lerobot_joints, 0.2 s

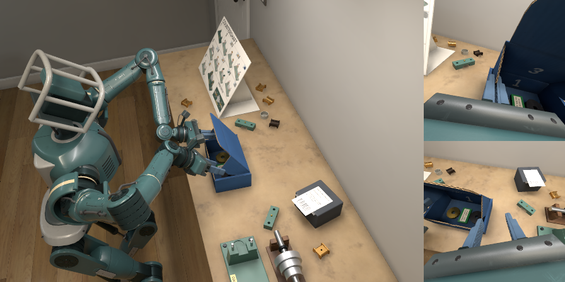R joints 138 41 -126 128 -115 56 71, 488 -136 172, 73 11 -67, 33 -92 21, 48. L joints 111 24 -128 124 -163 84 125, 531 97 104, 96 2 -28, 3 -100 3, 2. Torso joints 320. Base. Camera 352 -1061 1203, 10 71 -69, 98 -20 -7
{"right_j1.pos": 137.6, "right_j2.pos": 41.5, "right_j3.pos": -126.5, "right_j4.pos": 128.1, "right_j5.pos": -115.0, "right_j6.pos": 55.6, "right_j7.pos": 70.7, "right_grip.pos": 43, "left_j1.pos": 111.3, "left_j2.pos": 24.5, "left_j3.pos": -127.7, "left_j4.pos": 124.2, "left_j5.pos": -162.9, "left_j6.pos": 84.1, "left_j7.pos": 125.4, "left_grip.pos": 2, "t1.pos": 320.4, "forward.pos": 0.0, "left.pos": 0.0, "turn_left.pos": 0.0}

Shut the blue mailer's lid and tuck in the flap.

{"right_j1.pos": 138.9, "right_j2.pos": 41.0, "right_j3.pos": -124.1, "right_j4.pos": 115.7, "right_j5.pos": -89.8, "right_j6.pos": 53.4, "right_j7.pos": 36.2, "right_grip.pos": 43, "left_j1.pos": 111.2, "left_j2.pos": 24.6, "left_j3.pos": -127.7, "left_j4.pos": 124.4, "left_j5.pos": -163.4, "left_j6.pos": 84.1, "left_j7.pos": 125.8, "left_grip.pos": 0, "t1.pos": 320.4, "forward.pos": -0.1, "left.pos": 0.0, "turn_left.pos": 0.0}
